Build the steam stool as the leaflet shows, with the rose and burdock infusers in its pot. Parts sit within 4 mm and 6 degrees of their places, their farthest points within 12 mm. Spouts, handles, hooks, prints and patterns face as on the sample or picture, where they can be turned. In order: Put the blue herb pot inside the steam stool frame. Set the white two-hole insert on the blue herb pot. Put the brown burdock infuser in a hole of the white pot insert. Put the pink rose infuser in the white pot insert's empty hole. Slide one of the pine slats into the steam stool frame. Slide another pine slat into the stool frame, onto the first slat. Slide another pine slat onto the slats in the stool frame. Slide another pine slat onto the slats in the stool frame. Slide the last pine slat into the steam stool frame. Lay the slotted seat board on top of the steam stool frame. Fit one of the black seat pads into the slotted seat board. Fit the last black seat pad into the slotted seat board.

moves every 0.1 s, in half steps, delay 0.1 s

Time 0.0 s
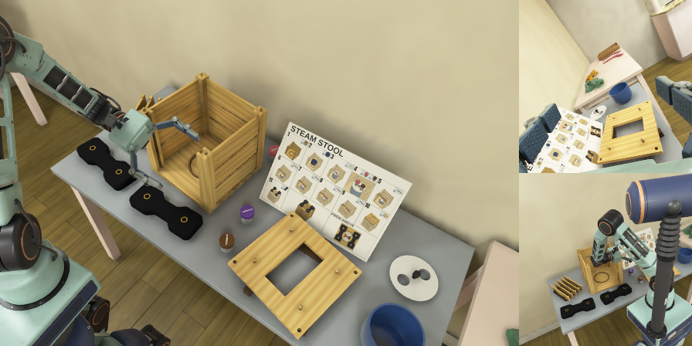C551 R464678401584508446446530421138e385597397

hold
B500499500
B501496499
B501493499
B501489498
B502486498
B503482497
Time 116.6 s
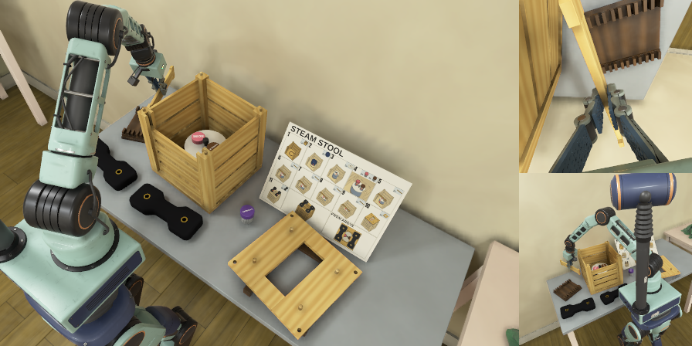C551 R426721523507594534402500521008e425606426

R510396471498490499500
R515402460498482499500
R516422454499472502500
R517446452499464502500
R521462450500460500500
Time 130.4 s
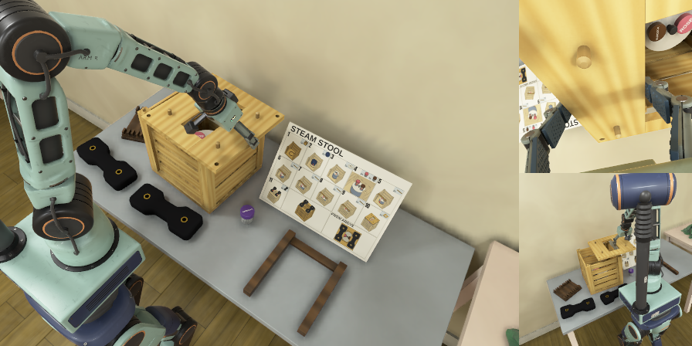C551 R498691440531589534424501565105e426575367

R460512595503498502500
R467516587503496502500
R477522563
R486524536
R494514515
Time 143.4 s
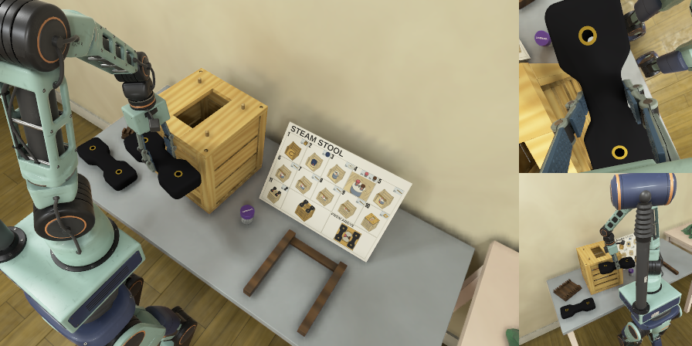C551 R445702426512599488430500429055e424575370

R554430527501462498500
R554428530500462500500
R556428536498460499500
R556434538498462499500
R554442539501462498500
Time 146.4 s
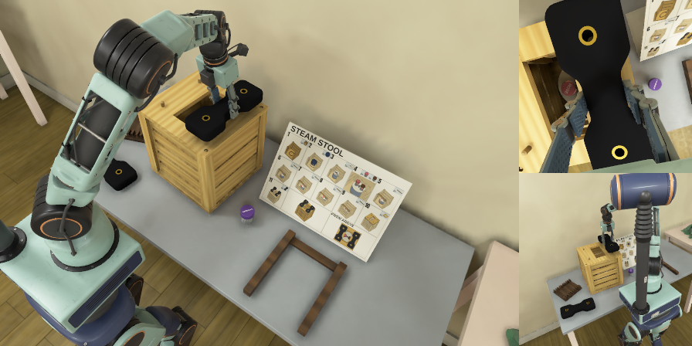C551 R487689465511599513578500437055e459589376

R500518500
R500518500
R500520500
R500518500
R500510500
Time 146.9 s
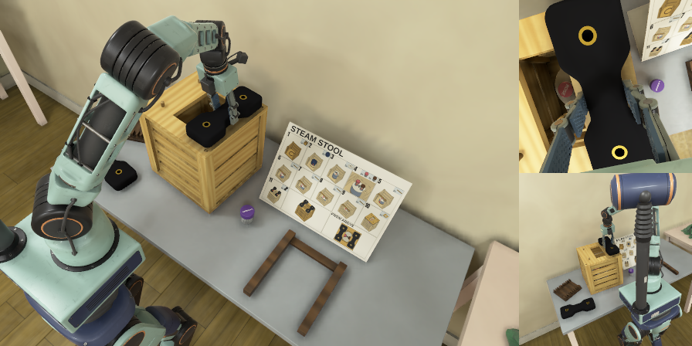C551 R487695465511599513578500437055e461590378

hold
hold
R498502499500500500519
hold
hold
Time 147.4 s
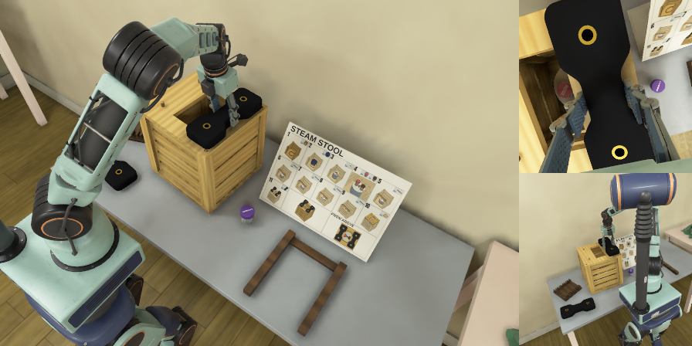C551 R487696465511599513578500437062e461590378

hold
hold
hold
R501490498
R499470497
R495450497
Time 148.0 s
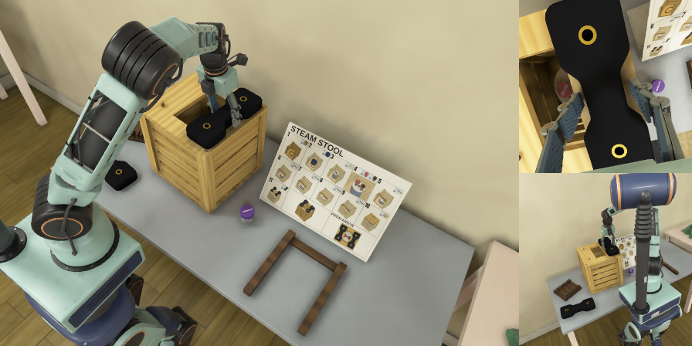C551 R487695464511599513578500437074e461590378

R491438495
R479444497499504502500
R453460500495512504500
R427482505493518508500
R408500510490522508500e481496524
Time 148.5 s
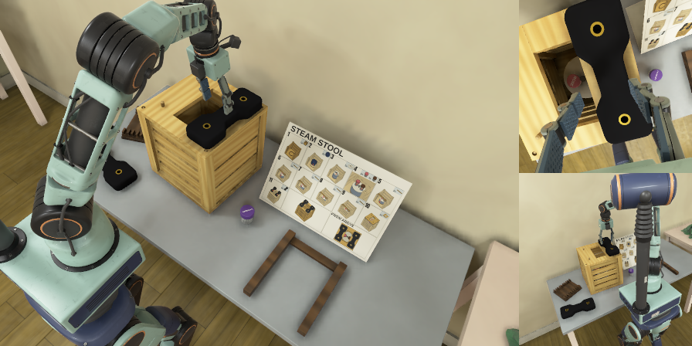C551 R479682464510599511574500433074e454585375

R396512510489524510500
R393518511491524511500
R393520511491524511500
R393520511492522514500
R395522512492522514500
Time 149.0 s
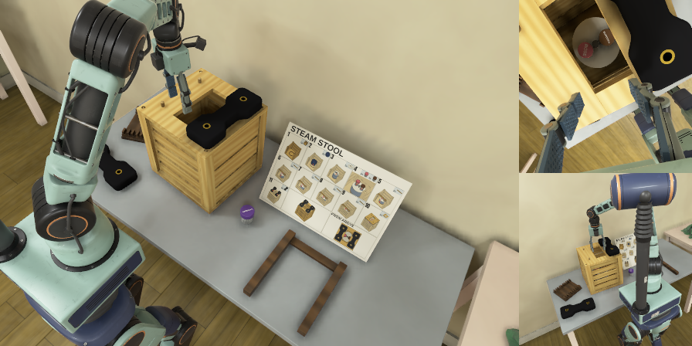C551 R451685467502600501557500418074e448585383

R396526510491524515500
R398528511492526516500
R401532511495528516500
R407538507495530516500
R413542509496534514500
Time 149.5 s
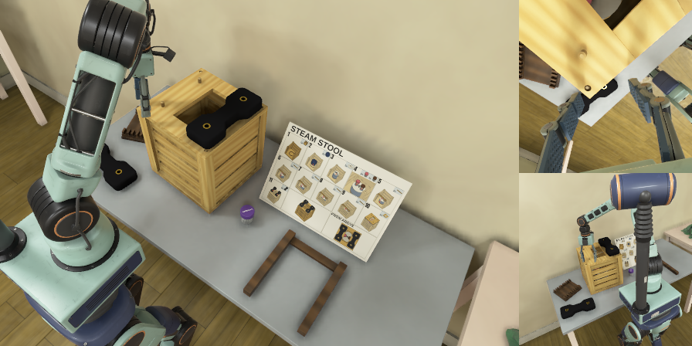C551 R423693470488599495535500406074e446588393

R422544509497534512500
R429546506497534512500
R436552506500536512500
R443556506501536510500
R449558504503534511508
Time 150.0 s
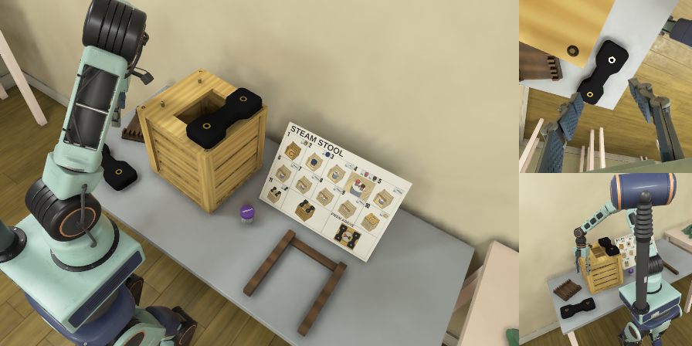C551 R403707472476597499502499400074e444592402

R453562505502536513500
R459566506503536511500
R460572504503536511500
R465576505504534509500
R469580505506534510500
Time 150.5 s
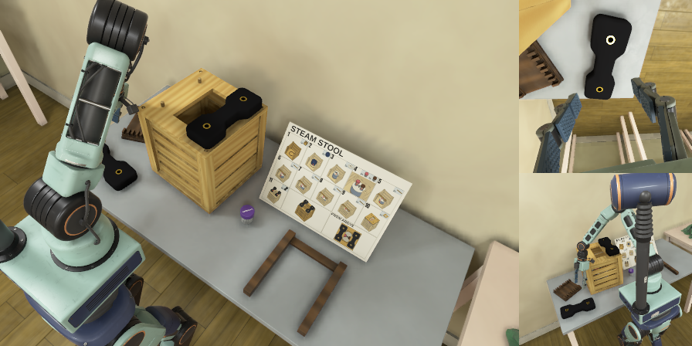C551 R391725473467594510469499405082e443596410

R470586503506536510500
R471590501506536510500
R473590502507534509500
R476590505507530509500
R480580507508524507500
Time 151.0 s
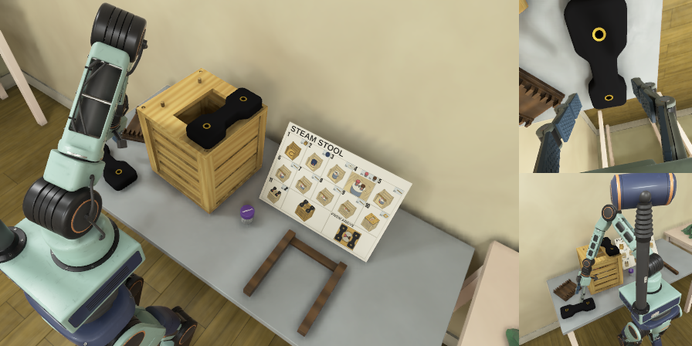C551 R383749474465590525440499420082e437607424

R487558506505514503500
R492534502502506501500
hold
hold
hold
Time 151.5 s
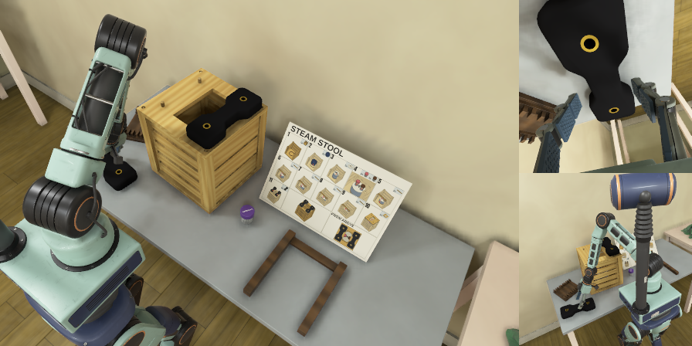C551 R380760475465588531433499426082e434618433

hold
R495516504
R490532508
R488544509
R490542508
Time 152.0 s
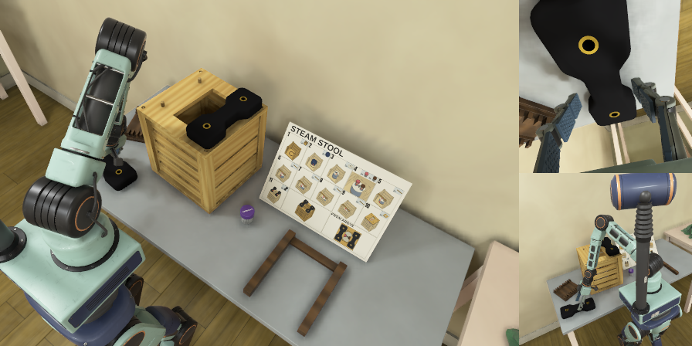C551 R379765476465588531433499426082e433621435

R492536505
R494528506
R496514502
hold
hold
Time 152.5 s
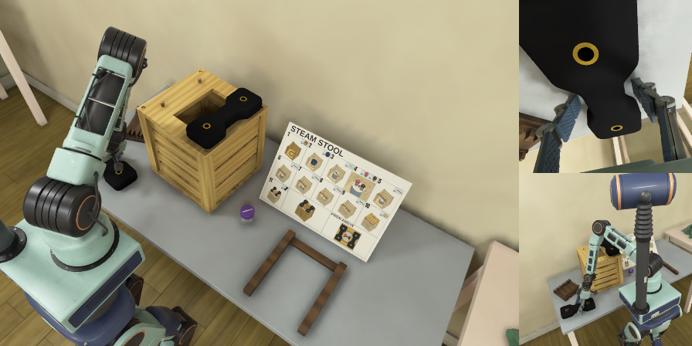C551 R377772478465588531433499426082e431629440

R500500500500500500460
R500500500500500500460
R500500500500500500460
R500500500500500500460
R500500500500500500460
R500500500500500500490
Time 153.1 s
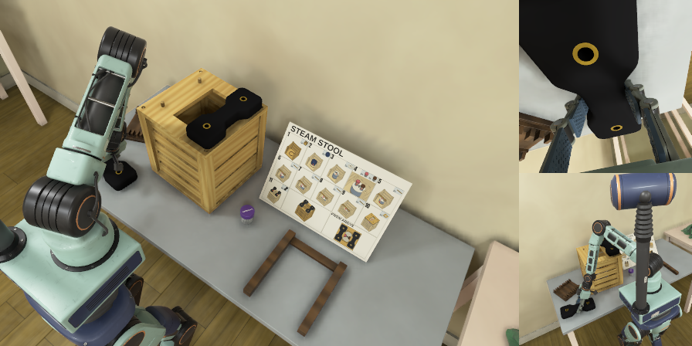C551 R377772478465588531433499426055e431629440

R500500500500500500490
R500500500500500500490
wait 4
R500478500
R502454501500502500500
R511426502500510500500
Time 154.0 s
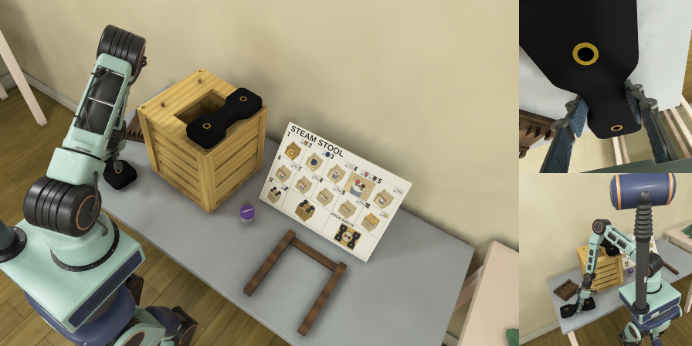C551 R377769478465588531433499426055e431627439

R520406502500520500500
R530394504500528500500
R535392504500534500500
R539396505500536500500
R539394505500538500500
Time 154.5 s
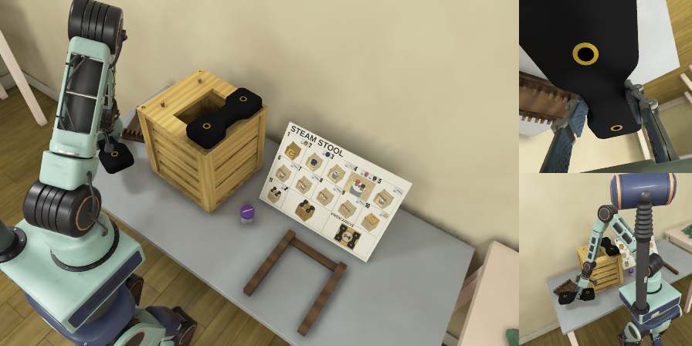C551 R384743478474588538417500444055e427604424

R536394505500536500500
R538394506501534498500
R540396507501534498500
R542396508500536500500
R548398510502536501500
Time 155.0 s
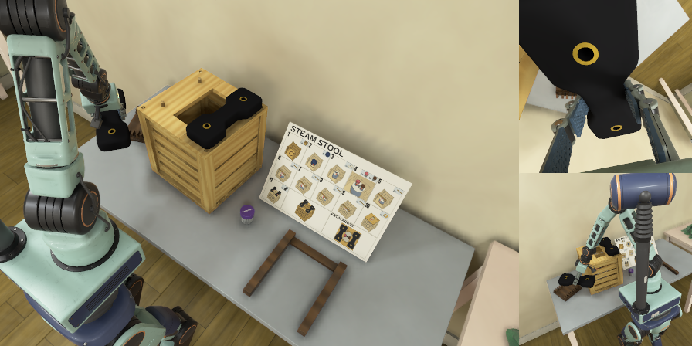C551 R395715480488589545403500474055e414583399

R556400512502536501500
R569414518500538500500
R580430522499540497500
R587450526501538498500
R595462529501538498500
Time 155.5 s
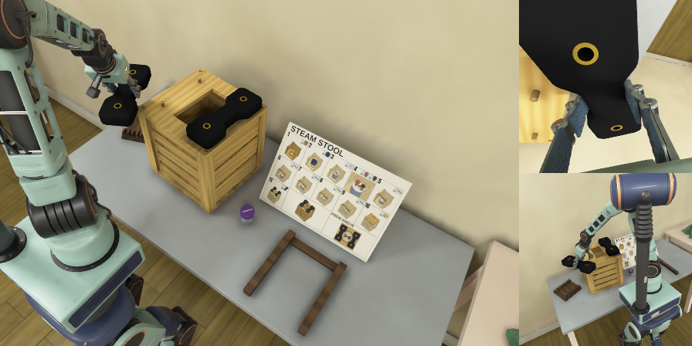C551 R413692484504589546400500510055e407577381

R595476529501538498500
R589482530501538498500e483510532
R588482529501540498500
R581482525501538498500
R576486522501536498500
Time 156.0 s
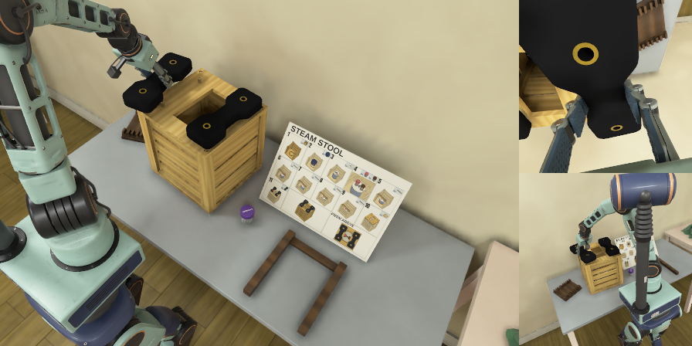C551 R437686491521589542411500545055e404579387

R561494518500530500500
R543506514500522500500
R528514507501514498500
R514510504
hold
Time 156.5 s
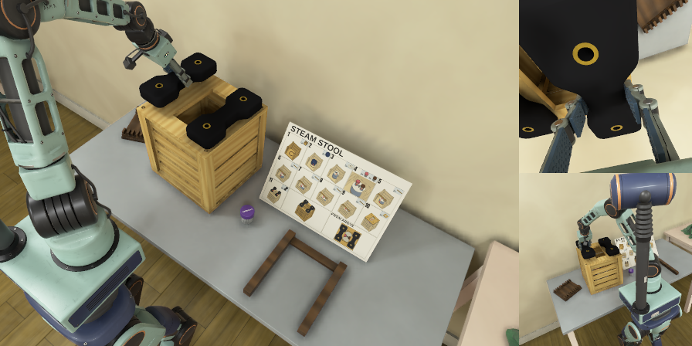C551 R450687495530588536423500563055e402583396

R498498499500500500500
hold
R498500499
R500512500
R500524500
R500526500
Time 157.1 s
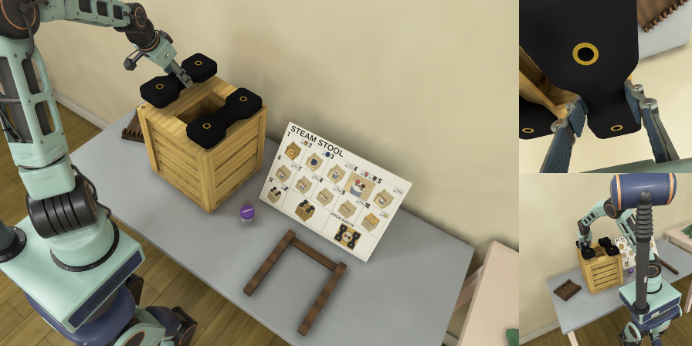C551 R450688495530588536423500563055e401583397

R498522499502500501500
R499518497
R501518498
R500518500
R500518500
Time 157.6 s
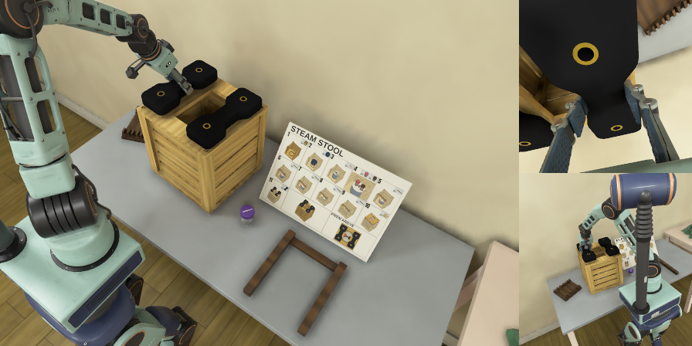C551 R450694494529588537423500563055e401585400

R498510499
hold
hold
hold
R500502500500500500519
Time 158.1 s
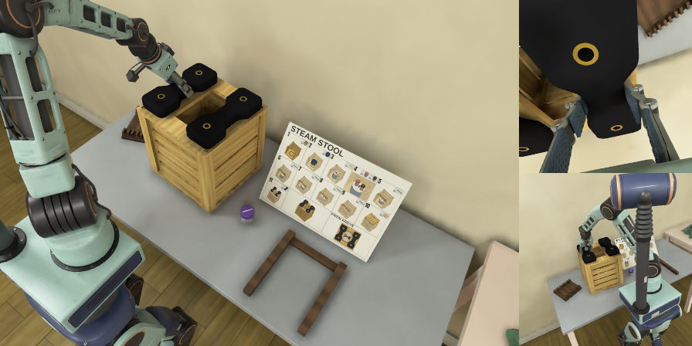C551 R450696494530588536423500563055e401585401

hold
hold
hold
R500498500
R498484496
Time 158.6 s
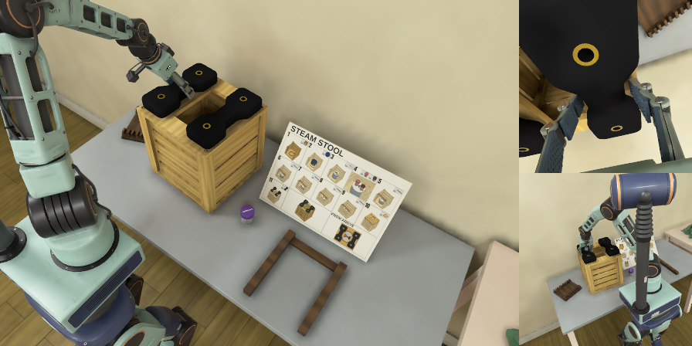C551 R450697494530588536423500563074e401586402

R493464491
R490442485
R488426481
R490424478
R493426477
